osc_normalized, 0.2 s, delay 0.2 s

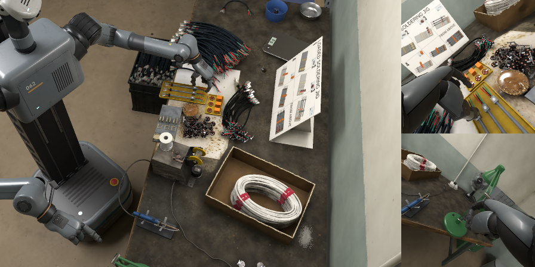R 528 -266 955, 26 5 -96, 94 20 26, 0, tips 35 77 94, 30 110 120, 6 40 64, -13 37 60. L 341 575 810, -5 -12 -99, -94 -33 8, 32, tips 17 -12 124, 26 -77 125, 6 -44 75, -13 -40 66. Base. Camera 1079 -409 2322, -32 44 -84, 76 64 4

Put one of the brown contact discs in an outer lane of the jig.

[0.000, 0.000, 0.000, 0.000, 0.000, 0.000, 1.00, 0.000, 0.000, 0.000, 0.000, 0.000, 0.000, 0.000, 0.000, 0.000, 0.000, 0.000, 0.000, 0.081, -0.017, 0.000, 0.008, -0.022, -0.216, 0.78, 0.000, -0.032, 0.000, -0.004, 0.045, 0.001, 0.000, 0.000, 0.000, 0.000, 0.000, 0.000, 0.000, 0.000, 0.000]
